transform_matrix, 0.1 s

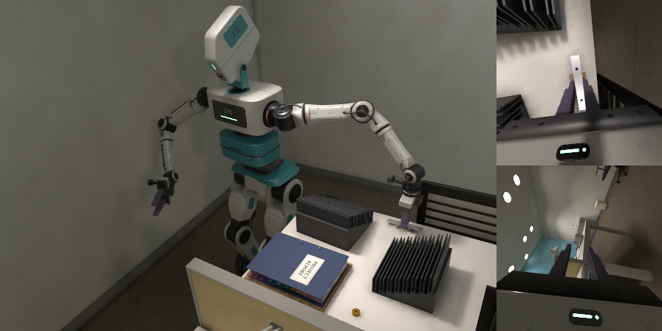R 523 -156 849, 80 60 0, 4 -5 -100, 40. L -84 724 771, -6 -8 -99, -99 -15 7, 19. Base. Camera 1268 1259 1891, -60 -63 -50, -68 73 -11
right matrix: 0.597 0.036 0.802 0.523 -0.800 -0.052 0.598 -0.156 0.064 -0.998 -0.002 0.849; gripper: 0.040
left matrix: 0.153 -0.987 -0.057 -0.084 -0.985 -0.148 -0.085 0.724 0.075 0.070 -0.995 0.771; gripper: 0.019
base: 0.000 0.000 0.000

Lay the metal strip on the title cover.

left matrix: 0.153 -0.987 -0.058 -0.084 -0.985 -0.147 -0.085 0.724 0.075 0.070 -0.995 0.774; gripper: 0.000
